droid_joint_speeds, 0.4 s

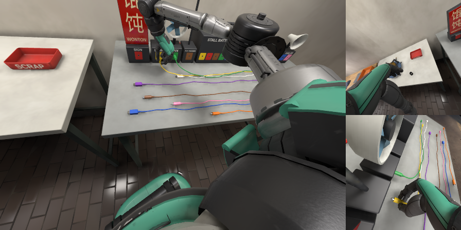R joints 104 42 -92 67 -104 103 -29, 628 -336 53, 28 18 -94, -53 -79 -31, 7, tips 14 35 124, 24 57 125, 6 57 125, -10 43 56, -22 42 51. L joints 140 59 -65 101 95 -115 43, 411 259 439, 0 0 -100, -100 0 0, 96, tips 15 12 123, 21 -106 124, 4 -106 125, -13 -107 122, -28 -104 102. Torso joints 175. Base. Head -34 46. Camera 156 -45 385, 41 -39 -82, -55 -82 12

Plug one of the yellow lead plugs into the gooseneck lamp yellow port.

[0.00, -0.16, -0.01, -0.34, -0.03, -0.04, -0.17, 1.00, 0.000, -0.007, 0.004, -0.001, 0.000, 0.001, 0.001, 0.000, 0.001, 0.000, 0.000, 0.000, 0.000, 0.000, 0.000, 0.00, 0.00, 0.00, 0.00, 0.00, 0.00, 0.00, 0.00, 0.000, 0.000, 0.000, 0.000, 0.000, 0.000, 0.000, 0.000, 0.000, 0.000, 0.000, 0.000, 0.000, 0.000, 0.000, 0.000, 0.000, 0.000, 0.000, 0.00, 0.00]
